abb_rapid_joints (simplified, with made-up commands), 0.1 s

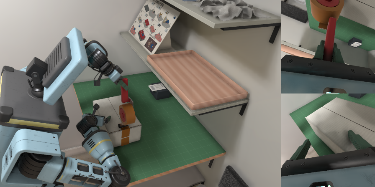R joints 85 17 -82 130 -163 67 52, 385 123 957, 49 73 -47, 84 -54 3, 110. L joints 140 19 -76 106 -101 97 -89, 497 19 1208, 62 -10 -78, -4 99 -16, 22. Torso joints 411. Base. Camera 146 -892 1861, 35 74 -58, 92 -39 7
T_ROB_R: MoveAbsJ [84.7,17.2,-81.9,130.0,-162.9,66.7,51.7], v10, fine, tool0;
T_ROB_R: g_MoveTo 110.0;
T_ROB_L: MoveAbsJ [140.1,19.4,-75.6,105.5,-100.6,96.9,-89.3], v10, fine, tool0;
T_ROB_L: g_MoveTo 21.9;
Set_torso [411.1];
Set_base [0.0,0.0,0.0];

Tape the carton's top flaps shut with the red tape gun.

T_ROB_R: MoveAbsJ [84.6,17.3,-81.8,129.5,-162.3,66.3,51.8], v30, fine, tool0;
T_ROB_L: MoveAbsJ [139.8,19.6,-75.9,105.7,-100.5,97.0,-89.5], v30, fine, tool0;
T_ROB_L: g_MoveTo 0.0;
Set_base [-0.1,0.0,0.0];
